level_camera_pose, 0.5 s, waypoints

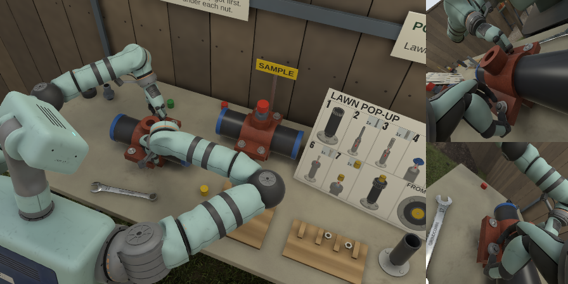R -195 940 712, 0 100 0, -58 0 81, 14, tips 14 21 91, 14 59 92, 6 36 62. L -188 940 881, 0 100 0, -65 0 76, 14, tips 15 -21 90, 14 -58 92, 6 -36 62. Base. Camera 1018, 0 77 63, 100 1 0
R451735428500600500442500581014t500500500i500500500m500500500 L453735470500600500435500576014t500500500i500500500m500500500 B500500500

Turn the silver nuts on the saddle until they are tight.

R451735428500600500409500542014 L452735470500600500404500530014i500499501
